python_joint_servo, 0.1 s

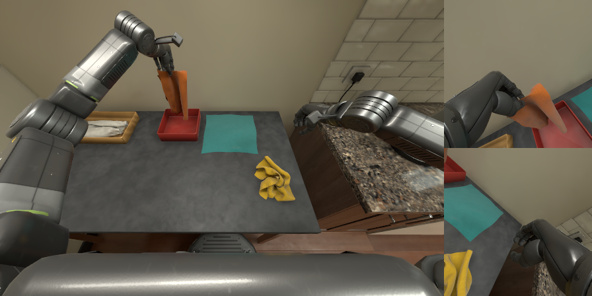R joints 67 74 -65 125 54 -62 48, 456 -288 203, 14 2 -99, 98 13 14, 22, tips 15 29 124, 21 65 125, 4 65 125, -13 65 122, -28 67 109. L joints 82 31 -61 71 46 -69 35, 691 211 299, 23 0 -97, -97 1 -23, 0, tips 15 -36 124, 21 -51 126, 2 -50 125, -13 -47 122, -28 -49 110. Torso joints 369. Base. Head 0 53. Camera 69 -1 593, 60 0 -80, 0 -100 0
right.servo_j([1.165, 1.292, -1.138, 2.174, 0.942, -1.090, 0.839])
right.gripper.move(0.022)
right.move_thumb(0.015, 0.029, 0.124)
right.move_index(0.021, 0.065, 0.125)
right.move_middle(0.004, 0.065, 0.125)
right.move_ring(-0.013, 0.065, 0.122)
right.move_little(-0.028, 0.067, 0.109)
left.servo_j([1.437, 0.539, -1.057, 1.240, 0.801, -1.208, 0.611])
left.gripper.move(0.000)
left.move_thumb(0.015, -0.036, 0.124)
left.move_index(0.021, -0.051, 0.126)
left.move_middle(0.002, -0.050, 0.125)
left.move_ring(-0.013, -0.047, 0.122)
left.move_little(-0.028, -0.049, 0.110)
torso.move(0.369)
base.move(0.000, 0.000, 0.000)
head.move(0.000, 0.918)

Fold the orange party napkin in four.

right.move_index(0.021, 0.066, 0.125)
left.servo_j([1.424, 0.521, -1.062, 1.207, 0.778, -1.177, 0.615])
left.move_thumb(0.019, -0.072, 0.106)
left.move_index(0.019, -0.030, 0.115)
left.move_middle(0.005, -0.040, 0.120)
